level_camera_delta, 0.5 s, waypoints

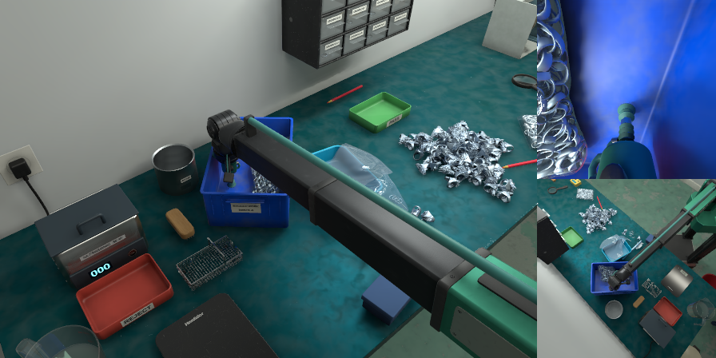R -129 793 841, 0 100 0, -94 0 -33, 0. Camera 798, -2 68 73, 100 4 0

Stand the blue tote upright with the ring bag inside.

R490498467500483501500
